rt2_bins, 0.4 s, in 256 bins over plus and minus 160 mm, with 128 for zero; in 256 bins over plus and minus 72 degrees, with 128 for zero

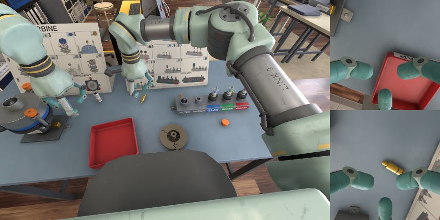R 530 63 80, 0 -1 -100, 95 -30 0, 30, tips 0 -23 133, 20 11 132, -19 12 133. L 413 268 134, 0 0 -100, 85 -53 0, 33, tips 0 25 133, 22 -12 132, -21 -12 132. Base. Head -6 52. Camera 101 -5 489, 61 -6 -79, -10 -99 0

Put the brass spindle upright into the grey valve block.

0 128 127 121 128 128 128 201 128 128 128 128 128 128 128 128 128 128 128 128 128 128 128 196 128 128 128 128 128 128 128 128 128 128 128 128 128 128
